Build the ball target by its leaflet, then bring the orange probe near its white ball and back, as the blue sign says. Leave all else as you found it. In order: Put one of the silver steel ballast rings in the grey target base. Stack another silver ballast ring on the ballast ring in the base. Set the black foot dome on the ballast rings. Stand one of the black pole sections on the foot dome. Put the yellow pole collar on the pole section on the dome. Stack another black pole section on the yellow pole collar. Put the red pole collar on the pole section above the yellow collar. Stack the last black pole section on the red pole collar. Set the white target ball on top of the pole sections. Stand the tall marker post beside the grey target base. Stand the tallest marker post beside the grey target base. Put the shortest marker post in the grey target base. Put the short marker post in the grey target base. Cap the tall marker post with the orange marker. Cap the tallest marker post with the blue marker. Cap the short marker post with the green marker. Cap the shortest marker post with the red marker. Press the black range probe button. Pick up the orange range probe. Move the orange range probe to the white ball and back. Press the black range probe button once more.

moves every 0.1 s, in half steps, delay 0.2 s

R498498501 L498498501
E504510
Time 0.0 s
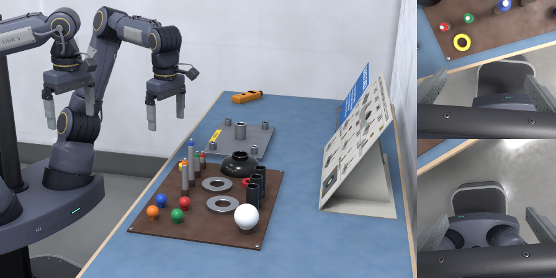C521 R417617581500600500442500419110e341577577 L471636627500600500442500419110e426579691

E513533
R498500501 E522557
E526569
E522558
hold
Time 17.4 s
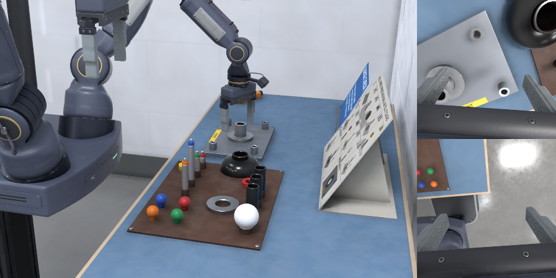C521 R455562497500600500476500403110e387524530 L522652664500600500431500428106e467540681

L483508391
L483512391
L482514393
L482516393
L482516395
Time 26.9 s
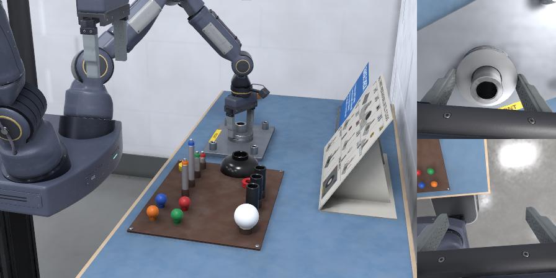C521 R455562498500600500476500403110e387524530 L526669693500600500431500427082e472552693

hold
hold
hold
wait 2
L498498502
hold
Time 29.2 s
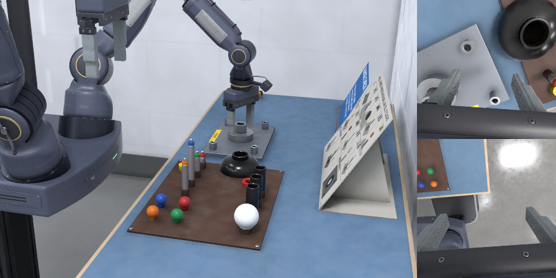C521 R455562497500600500476500403110e387524530 L524653657500600501431500427072e470541677

L496506440
L496504466
L497502484
hold
hold
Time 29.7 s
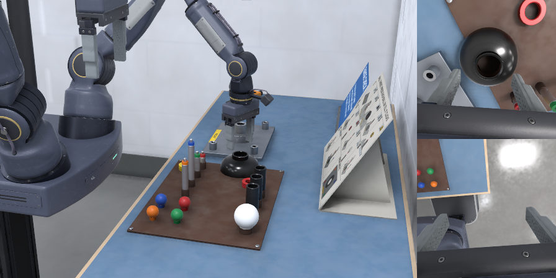C521 R455562497500600500476500403110e387524530 L523656638500600501431500427072e474543667

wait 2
L500506500
L500514500
L500526500
L500534500
L500530502
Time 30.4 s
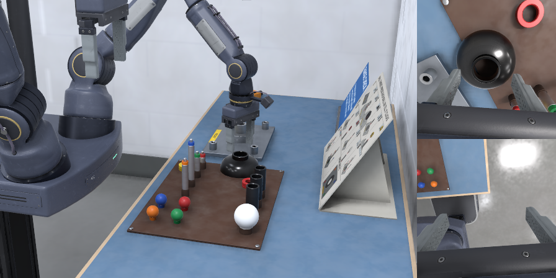C521 R455562497500600500476500403110e387524530 L523657637500600500431500427072e475544666

L500520502
L498508502
L498502500
hold
L498498500498500500463
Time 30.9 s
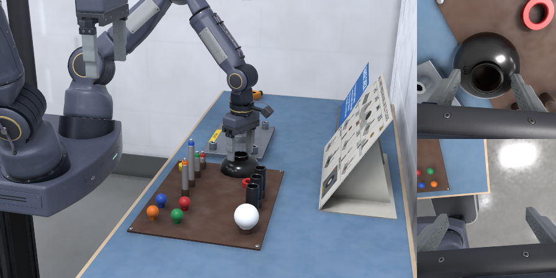C521 R455562497500600500476500403110e386524530 L523664637500600500431500427072e479547665

hold
hold
hold
hold
hold
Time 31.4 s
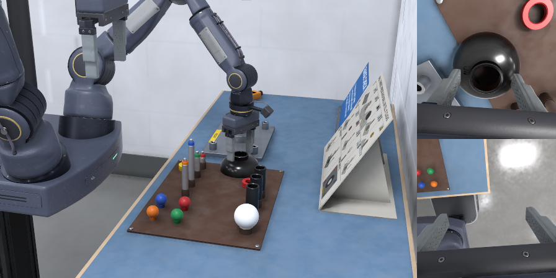C521 R455562497500600500476500403110e386524530 L523664637500600500431500427072e479547665

hold
hold
hold
L500488502
L500474502
L499460512
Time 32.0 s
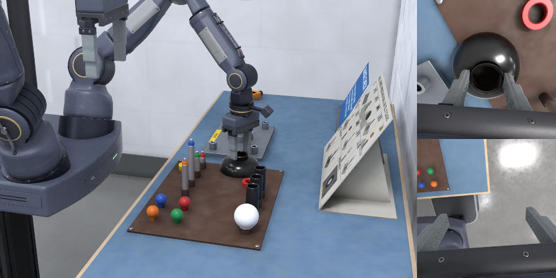C521 R455562497500600500476500403110e387524530 L523664637500600500431500427047e479547666

L499454524
L498464526
L499476522
L499490512
L500494506
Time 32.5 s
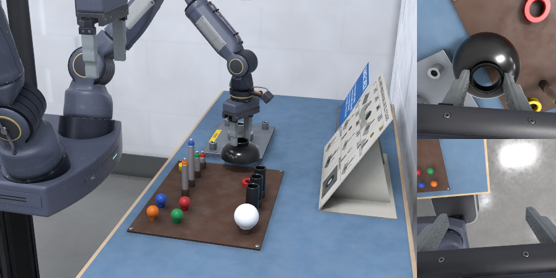C521 R455562497500600500476500403110e386524530 L523655641500600499431500427047e473542669

hold
hold
L499494510
L499488522
L501482546
L502478568
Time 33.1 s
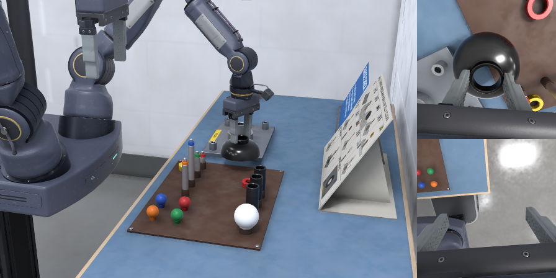C521 R455562497500600500476500403110e387524530 L523653643500600500431500427047e472542671

L503472586
L502470594
L502472596
L502476596502500500500
L504480598
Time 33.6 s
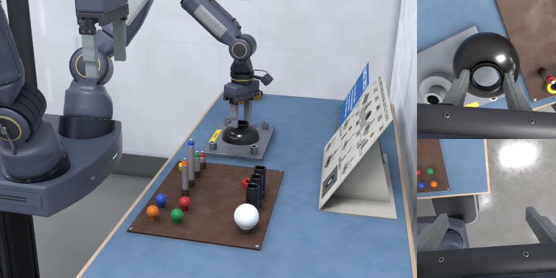C521 R455562497500600500476500403110e387524530 L524648659500600499431499427047e466539680

L502486596
L503496586
L502506568
L502514540
L501514518
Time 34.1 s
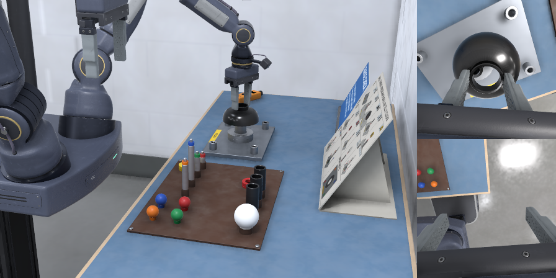C521 R455562498500600500476500403110e387524530 L526643685500600500431500427047e461539688

L500508506
L498502502
hold
hold
L496504500
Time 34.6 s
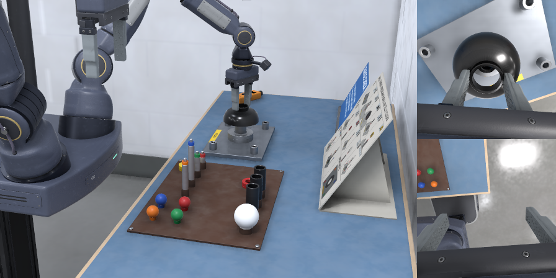C521 R455562498500600500476500403110e387524530 L526646693500600500431500427047e463541690

L496512500
L496518500
L498520500
L498522500
L498524500
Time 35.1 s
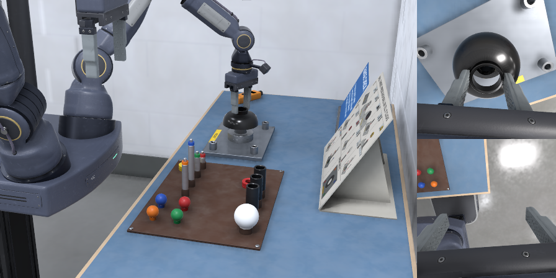C521 R455562498500600500476500403110e387524530 L526649693500600500431500427047e464542690

L498528500
L498530500
L498532500
L498530500
L498524500
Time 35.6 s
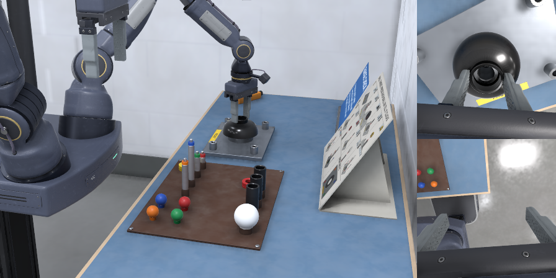C521 R455562498500600500476500403110e387524530 L526657693500600500431500427047e467546691

L498516500500500500522
hold
hold
hold
hold
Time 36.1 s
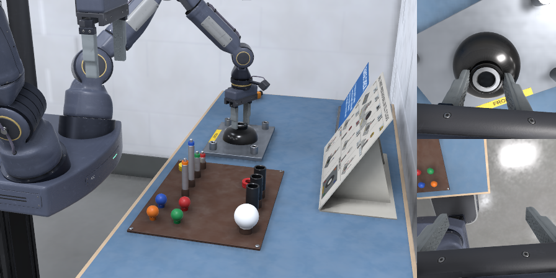C521 R455562498500600500476500403110e387524530 L526662693500600500431500427048e470548691

hold
L498484500
L498470498500500500483
L501460484
L502456466500502500500
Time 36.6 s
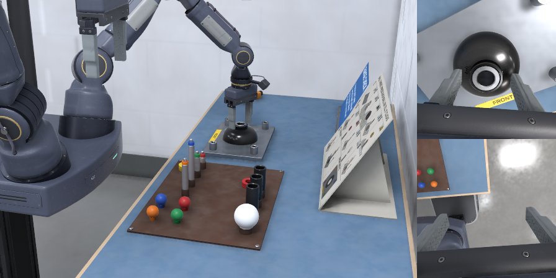C521 R455562498500600500476500403110e387524530 L526660693500600500431500427069e469548691

L506460438500504500500
L507468412500506500500
L508480398500508500500
L506486394500510500500
L507490392500512500500
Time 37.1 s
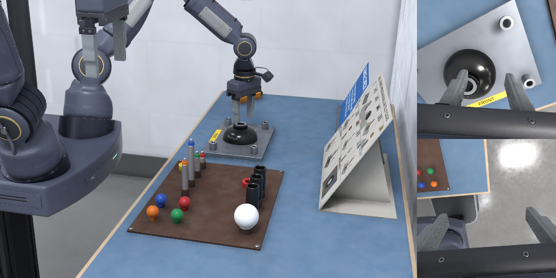C521 R455562498500600500476500403110e387524530 L527651680500600500429500429052e467543685

L507494392498514500500
L509496390498514500500
L506496394500514500500e526512460
L507496392500516500500
L507496390500516500500
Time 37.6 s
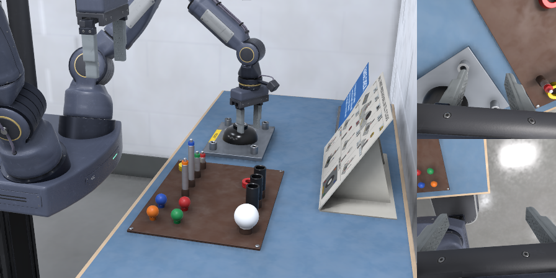C521 R455562497500600500476500403110e387524530 L529649651500600500422500438052e472542674

L507496390500514500500
L507494390498512498500
L507494392498510498500
L506492394500510500500
L506494400500508500500
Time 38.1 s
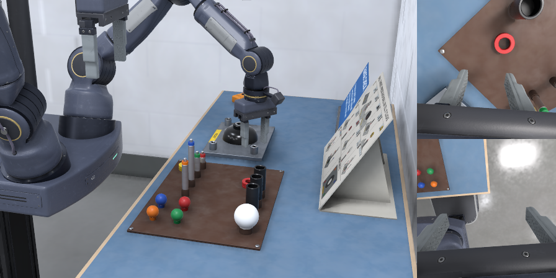C521 R455562497500600500476500403110e386524530 L532648618500600500414500449052e478546660

L505494412
L504496438
L500496460
L499498484
hold
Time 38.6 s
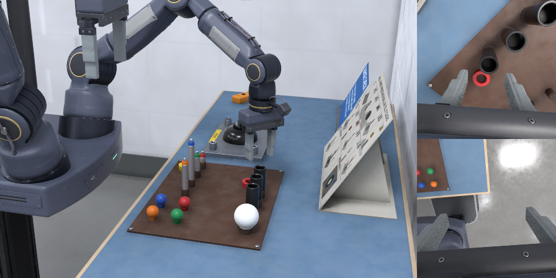C521 R455562497500600500476500403110e386524530 L533647596500600500412500453052e482552645

L500500502500502500500
hold
L498498502
L498500502
L498510502
L500524504
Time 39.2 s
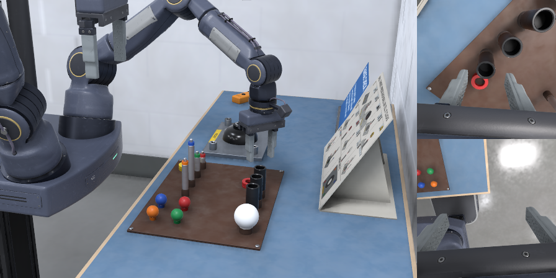C521 R455562497500600500476500403110e386524530 L533647594500600500411500454052e483553643

L500542504
L500554502
L498550500
L498532500
L498514502
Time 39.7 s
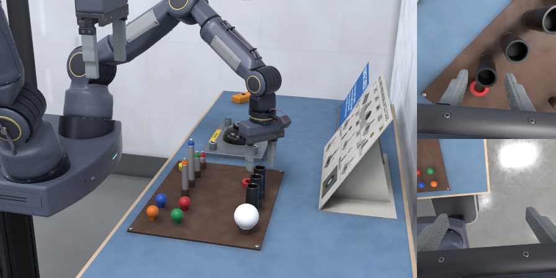C521 R455562497500600500476500403110e386524530 L533656594500600500411500454052e485557642

hold
L500498502
L500498502500500500468
hold
hold
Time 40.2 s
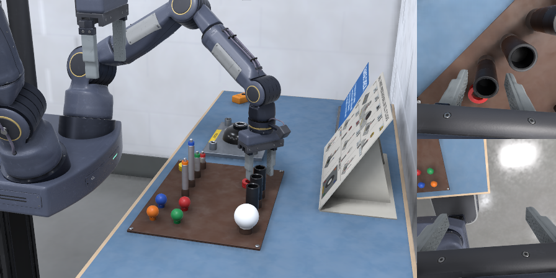C521 R455562497500600500476500403110e386524530 L533660594500600500411500454052e486559641

hold
hold
hold
L498496500
L498486500
L498470502
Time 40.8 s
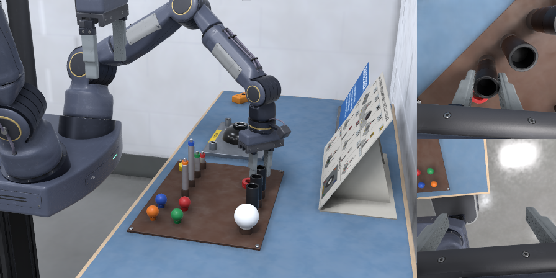C521 R455562497500600500476500403110e386524530 L534660594500600500411500454031e486559641

L498456504
L498448508
L496456528500498500500
L495468546
L495480548
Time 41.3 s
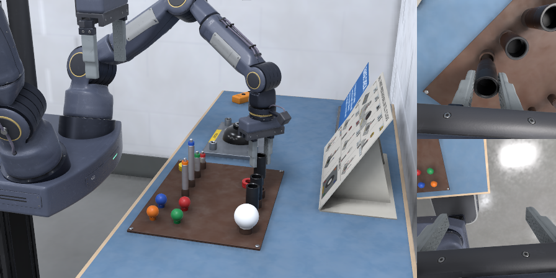C521 R455562497500600500476500403110e386524530 L533652595500600500411500454031e484555643

L496488536
L497494520500498500500
hold
hold
hold
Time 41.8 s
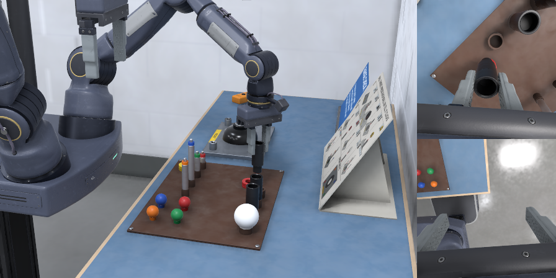C521 R455562497500600500476500403110e386524530 L533647604500600500412500453031e481550650

L497496514
L496494530
L495492554
L491490576500496500500
L490488594500494500500
L490490602500492500500
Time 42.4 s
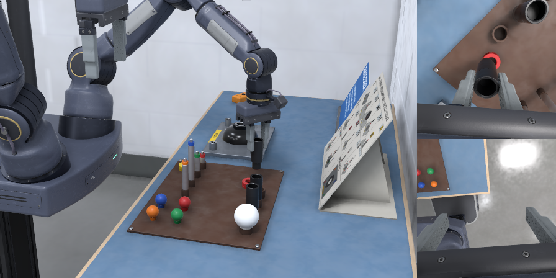C521 R455562497500600500476500403110e386524530 L532646609500600500412500452031e480548654

L490492604500488500500
L489490608500486500500
L490488606500486502500
L490488606500486502500
L490488606500486500500
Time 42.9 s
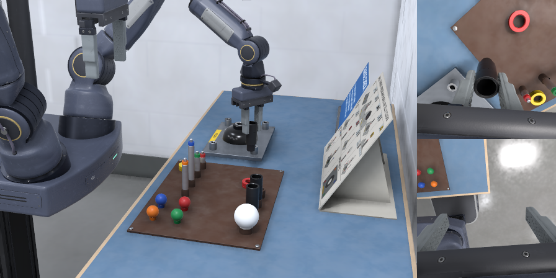C521 R455562497500600500476500403110e386524530 L530644637501600500417500444031e472541669

L490488602500486500500
L490486604502486500500
L490486606502488500500
L490488606500490500500
L490492604500490500500
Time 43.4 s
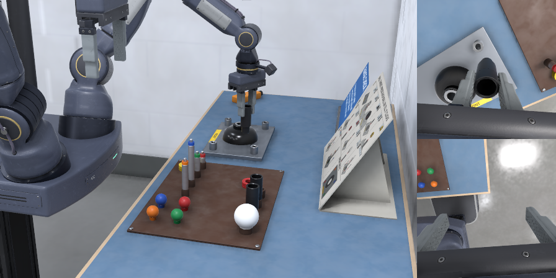C521 R455562497500600500476500403110e387524530 L528641666500600500425500434031e464538680

L493498590
L494506572502496500500
L493514542
L497518520
hold
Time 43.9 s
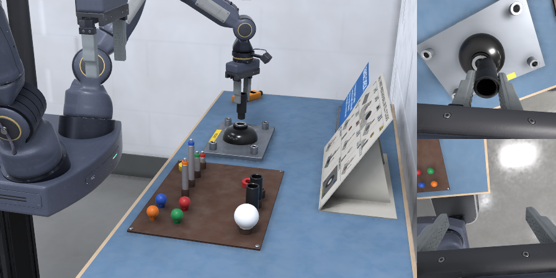C521 R455562498500600500476500403110e387524530 L526640691500600500430500429031e460539688

L498502500
hold
hold
L498506500
L500516500
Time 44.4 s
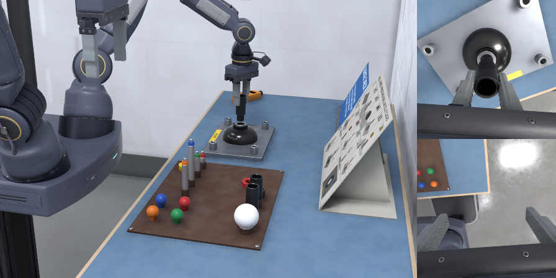C521 R455562498500600500476500403110e387524530 L526643693500600501430500428031e461540689

L500522500498500498500
L498522500
L496522498
L498522500
L498518500
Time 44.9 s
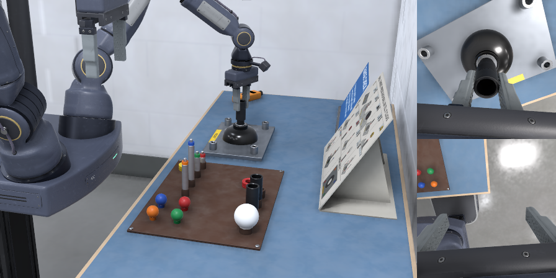C521 R455562498500600500476500403110e387524530 L526647693501600500430500428031e463541689

L498512500500500500523
L498504500
L498500500
hold
hold
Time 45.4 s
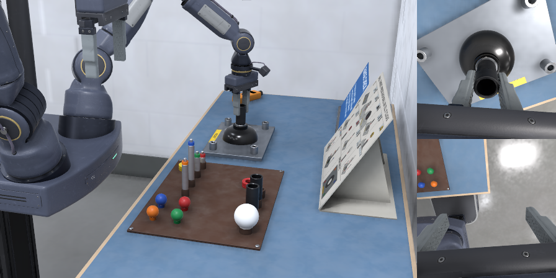C521 R455562497500600500476500403110e387524530 L526651693501600500430500429032e465543690

hold
hold
hold
L498486500
L498470500
L496448496
